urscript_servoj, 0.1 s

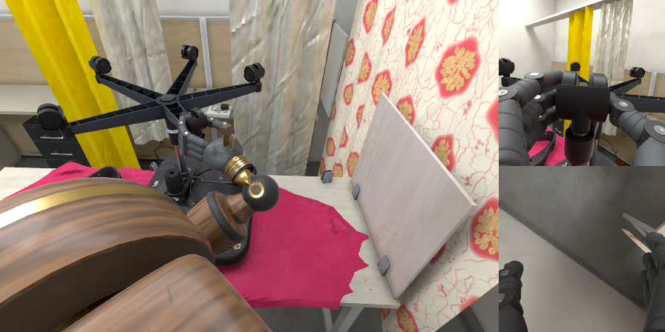R joints -2 147 114 -36 67 104, 434 -371 549, 0 0 -100, 0 100 0, 126, tips 0 -75 145, 23 74 147, 0 74 147, -23 74 147. L joints -4 30 130 -79 -100 144, 372 542 494, 0 96 27, 100 0 0, 40, tips 0 30 144, 23 -28 146, 0 -28 146, -23 -28 146. Torso joints 831. Camera 107 62 814, 51 56 -65, 74 -67 0
servoj([-0.0428, 2.5592, 1.9980, -0.6348, 1.1736, 1.8189]) # right
rq_move(0) # right
set_thumb([0.000, -0.075, 0.145]) # right
set_index([0.023, 0.074, 0.147]) # right
set_middle([0.000, 0.074, 0.147]) # right
set_ring([-0.023, 0.074, 0.147]) # right
servoj([-0.0693, 0.5243, 2.2739, -1.3857, -1.7505, 2.5217]) # left
rq_move(175) # left
set_thumb([0.000, 0.030, 0.144]) # left
set_index([0.023, -0.028, 0.146]) # left
set_middle([0.000, -0.028, 0.146]) # left
set_ring([-0.023, -0.028, 0.146]) # left
set_torso([0.831])

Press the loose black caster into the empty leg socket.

servoj([-0.0458, 2.5653, 1.9965, -0.6293, 1.1710, 1.8163]) # right
servoj([-0.0777, 0.5236, 2.2655, -1.3849, -1.7514, 2.5361]) # left
rq_move(204) # left
set_thumb([0.000, -0.003, 0.131]) # left
set_index([0.023, -0.009, 0.141]) # left
set_middle([0.000, -0.010, 0.141]) # left
set_ring([-0.023, -0.009, 0.141]) # left
